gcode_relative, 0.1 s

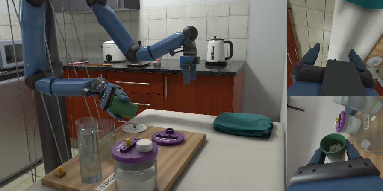R 529 -322 189, 79 -60 -15, -36 -25 -90, 60. L 596 230 185, 0 0 -100, 0 -100 0, 94. Base. Camera 996 -1082 456, -44 87 -25, 90 44 -4

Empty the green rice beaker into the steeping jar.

T1 G91 G1 X-2.1 Y-1.6 Z1.6 A2.4 B-3.0 C0.0 S57.0
